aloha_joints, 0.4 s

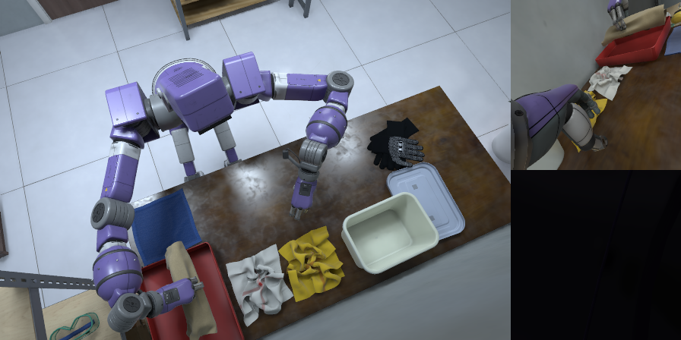R joints 122 27 -52 42 102 -101 -72, 640 -179 148, 0 8 -100, -4 100 8, 36, tips 14 18 124, 24 69 126, 6 70 126, -11 43 56. L joints 106 77 -60 125 79 -61 19, 499 230 103, 7 -4 -100, -86 50 -8, 45, tips 15 -17 124, 24 -77 126, 7 -76 126, -10 -40 66. Torso joints 265. Base. Camera 723 10 1200, -33 11 -94, 33 94 0
[1.845, 1.339, -1.042, 2.183, 1.375, -1.069, 0.339, 0.46, 0.015, -0.017, 0.124, 0.024, -0.077, 0.126, 0.007, -0.076, 0.126, -0.010, -0.040, 0.066, 2.126, 0.474, -0.909, 0.742, 1.777, -1.759, -1.256, 0.38, 0.014, 0.018, 0.124, 0.024, 0.069, 0.126, 0.006, 0.070, 0.126, -0.011, 0.043, 0.056, 0.265, 0.000, 0.000, 0.000]

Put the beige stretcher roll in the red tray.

[1.844, 1.341, -1.042, 2.183, 1.376, -1.068, 0.338, 0.46, 0.015, -0.017, 0.124, 0.024, -0.076, 0.125, 0.007, -0.076, 0.126, -0.010, -0.040, 0.067, 2.126, 0.474, -0.909, 0.743, 1.778, -1.759, -1.254, 0.23, 0.017, 0.043, 0.119, 0.022, 0.055, 0.122, 0.006, 0.059, 0.122, -0.011, 0.043, 0.056, 0.265, 0.008, -0.012, 0.000]
